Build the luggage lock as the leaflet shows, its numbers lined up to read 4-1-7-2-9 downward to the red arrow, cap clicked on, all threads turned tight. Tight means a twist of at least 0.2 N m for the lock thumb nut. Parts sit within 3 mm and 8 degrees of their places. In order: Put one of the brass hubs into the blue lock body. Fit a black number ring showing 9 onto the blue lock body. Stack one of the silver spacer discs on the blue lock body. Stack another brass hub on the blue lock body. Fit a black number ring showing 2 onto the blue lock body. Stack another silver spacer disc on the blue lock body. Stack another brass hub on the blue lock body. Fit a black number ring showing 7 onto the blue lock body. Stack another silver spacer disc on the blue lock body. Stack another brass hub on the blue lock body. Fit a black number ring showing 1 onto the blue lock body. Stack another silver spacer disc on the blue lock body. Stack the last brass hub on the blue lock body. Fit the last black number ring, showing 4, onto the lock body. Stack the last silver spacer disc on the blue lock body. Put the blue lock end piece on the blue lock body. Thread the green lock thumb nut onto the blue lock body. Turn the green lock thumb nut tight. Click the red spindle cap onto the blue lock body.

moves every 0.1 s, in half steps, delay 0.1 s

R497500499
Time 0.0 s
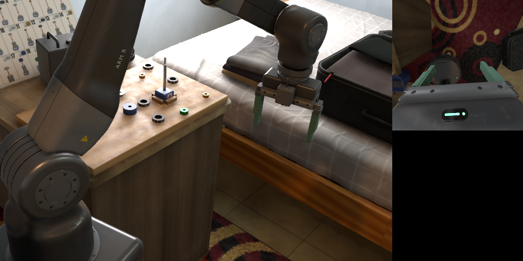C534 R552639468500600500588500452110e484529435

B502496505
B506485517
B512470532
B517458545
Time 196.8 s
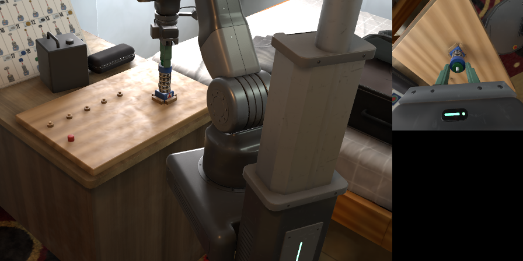C534 R482659584500600500529500404038e498535523

hold
R500486500
R499460498500498500500
R490452487
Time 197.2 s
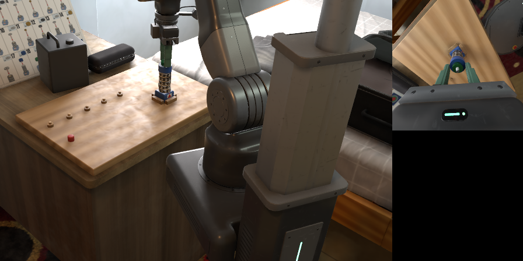C534 R483658584500600500529500404038e498535522

R474466468500498500500
R455494447500498500500
R440520432500496500500
R432538424
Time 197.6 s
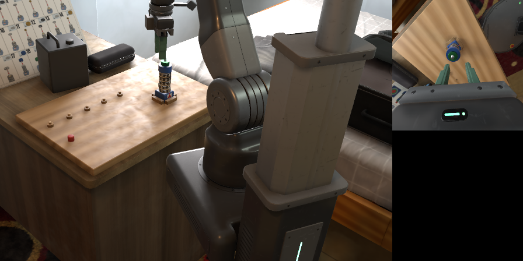C534 R477651578500600500530500405038e498530515

R430544423500498500500
R430542423500498500500
R430542423
R431542422501498502500
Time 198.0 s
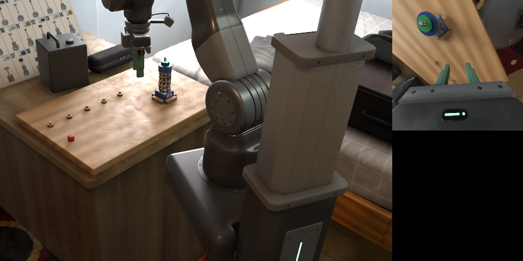C534 R462660562501600500532500405038e489532509

R432542424501496502500
R432542424
R430544425498498501500
R432542424498498501500
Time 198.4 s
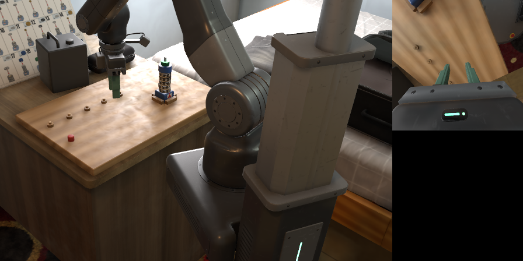C534 R447668546500600501534500406038e477535504

R432542424
R433542426501498502500
R434540430501496502500
R447532440
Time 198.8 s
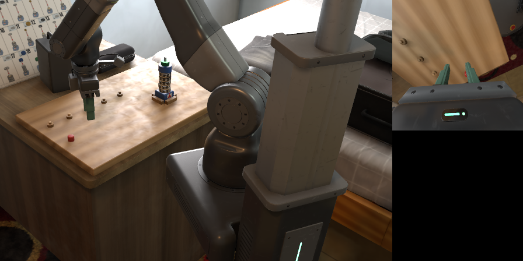C534 R432677530500600500535500406038e465541497

R463524457498498501500
R479514476
hold
hold
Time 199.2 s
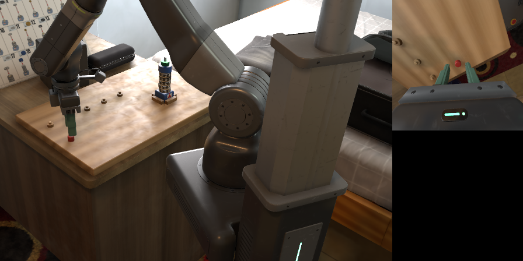C534 R422683520500600500537500407038e458545491

hold
hold
R500502500
hold
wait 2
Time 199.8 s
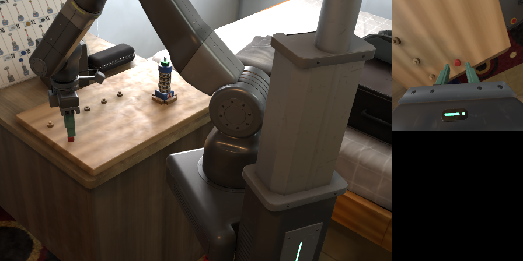C534 R422683520500600500537500407038e458545491

hold
hold
R503502503
hold
R501502502
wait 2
